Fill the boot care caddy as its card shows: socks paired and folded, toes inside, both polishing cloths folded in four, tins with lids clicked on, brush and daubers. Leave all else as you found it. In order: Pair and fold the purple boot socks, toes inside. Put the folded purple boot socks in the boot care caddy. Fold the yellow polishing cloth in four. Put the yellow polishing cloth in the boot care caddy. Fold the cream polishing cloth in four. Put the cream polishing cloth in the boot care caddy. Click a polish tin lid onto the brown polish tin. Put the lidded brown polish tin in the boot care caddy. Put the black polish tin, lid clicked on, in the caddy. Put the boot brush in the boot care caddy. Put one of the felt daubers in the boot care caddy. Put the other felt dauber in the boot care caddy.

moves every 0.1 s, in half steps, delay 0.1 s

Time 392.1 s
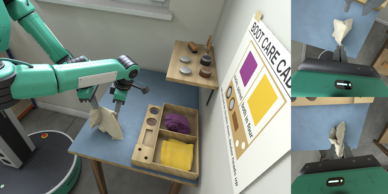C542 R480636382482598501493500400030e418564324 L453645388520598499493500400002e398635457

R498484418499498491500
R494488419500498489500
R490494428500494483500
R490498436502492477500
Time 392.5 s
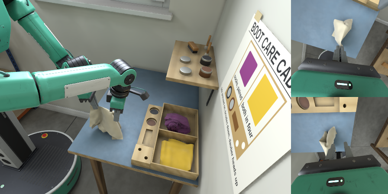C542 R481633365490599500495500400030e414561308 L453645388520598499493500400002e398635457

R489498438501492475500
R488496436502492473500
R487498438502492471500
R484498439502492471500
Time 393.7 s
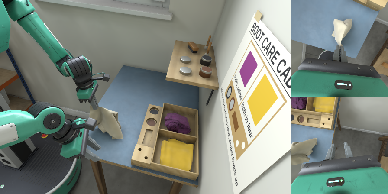C542 R470633323550586508514501401030e376559258 L453645388520598499493500400002e398635457

R468498460501494481500
R479498477500496487500
R490500492
hold
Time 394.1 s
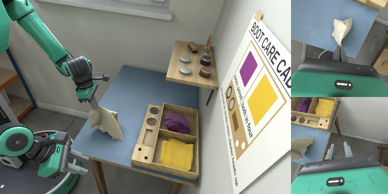C542 R464633314562577512519500402030e361562250 L453645388520598499493500400002e398635457

R499498502
hold
hold
hold
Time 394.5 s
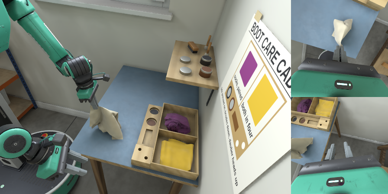C542 R464633313563577512519500402030e361562250 L453645388520598499493500400002e398635457

hold
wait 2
R497500509503496499500
R492504522504492500500
R486512537506486500500
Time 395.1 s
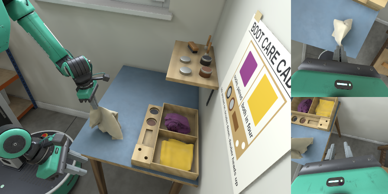C542 R463633314563577514520501402030e360562250 L453645388520598499493500400002e398635457

R479516556511478500500
R471518572516472497500
R465518587521468495500
R458514595526464493500e502528507
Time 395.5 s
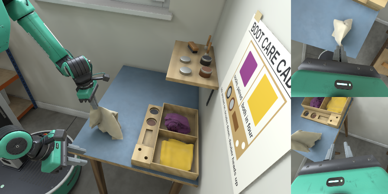C542 R459637325560574529535508407030e361564251 L453645388520598499493500400002e398635457

R453506602530462488500e500530506
R450496605533466480500e498530506
R451486603537470475500e501532509
R454474596538476472500
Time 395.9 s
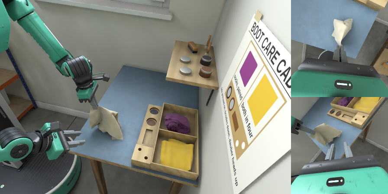C542 R450638347554559560560522423030e360571252 L453645388520598499493500400002e398635457

R459466583540486466500e498536510
R462460567539498463500e498538512
R471458545535508462500e496536511
R481460523531520462500e494536511
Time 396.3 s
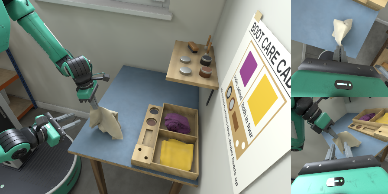C542 R441632364557524578574526438030e358580254 L453645388520598499493500400002e398635457

R484468503526530465500e491538512
R489478483517540470500e489536511
R490490469509546476500e487538512
R490502458503550482500e487538512
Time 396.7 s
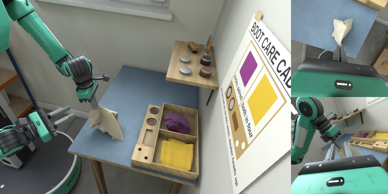C542 R438625364576494565565521427030e356587256 L453645388520598499493500400002e398635457

R487512448496550488500e487532512
R483520447492550493500e485532512
R479526447488546498500e487530512
R476530450486542503500e488526510
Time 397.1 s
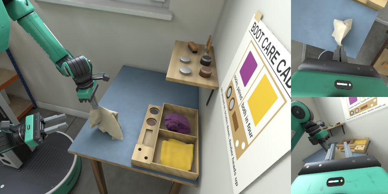C542 R435628353594486533534513407030e352595258 L453645388520598499493500400002e398635457

R476528457487538506500e490520509
R477524466487530506500e493518508
R480520473489522507500e493514506
R485514482492516505500e496510505
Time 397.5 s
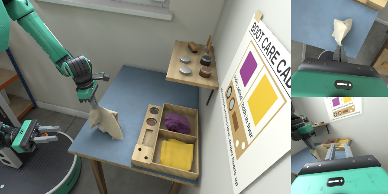C542 R431634343599491509509505401030e349599260 L453645388520598499493500400002e398635457

R490506492495508502500
hold
hold
R499498502
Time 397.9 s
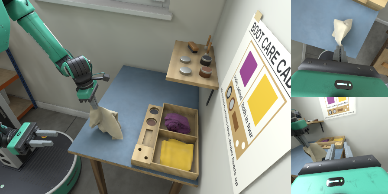C542 R428637339600495499499500400030e348600260 L453645388520598499493500400002e398635457

hold
hold
R500498504
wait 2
R498498506500502500500
R499500521
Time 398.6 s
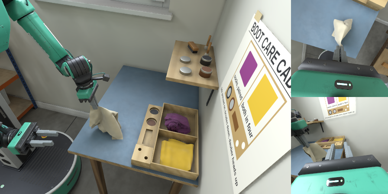C542 R429637340600495499499500400030e349600260 L453645388520598499493500400002e398635457

R498504540500502500500
R499508555501504498500
R501512566501506498500e535548554
R503512572498506499500e540548560
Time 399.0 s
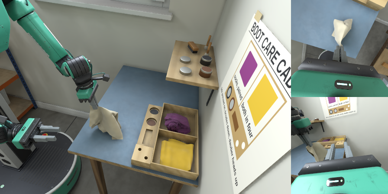C542 R429638347600494497497500400030e352607266 L453645388520598499493500400002e398635457

R505510572498506499500
R508510569
R509508567501504498500
R511508568501506498500e530538569
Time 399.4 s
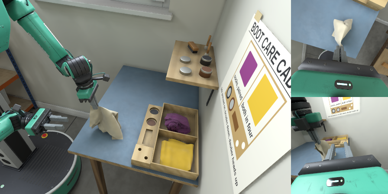C542 R430641362600494493493500400030e359617279 L453645388520598499493500400002e398635457

R513508569501506498500e531534571
R517508570500506500500e527532572
R519506569498506499500e523530575
R521504563499506497500e525524571
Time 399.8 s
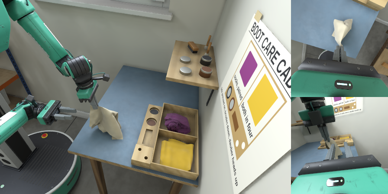C542 R434643377599493488488500401030e365625295 L453645388520598499493500400002e398635457

R527502555501506498500e524516562
R529500536500504500500
R527498519500502500500 L498498499
R516498508
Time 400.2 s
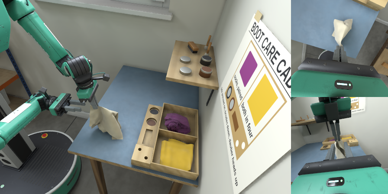C542 R440644389598491484484500401030e370629309 L453645388520598499493500400002e398635457

hold
R498498499500500500500
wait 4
R496498499
hold
